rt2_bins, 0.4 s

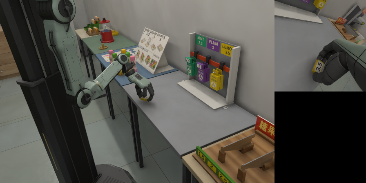R 251 345 41, 1 2 -100, 100 -8 1, 42, tips 20 25 148, 30 86 150, 9 87 149, -13 49 75. Base. Camera 807 -652 715, -45 75 -48, 88 47 -10

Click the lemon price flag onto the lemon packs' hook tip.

0 184 149 158 196 99 98 195 128 128 128 128 127 128 128 127 128 128 128 126 128 128 128
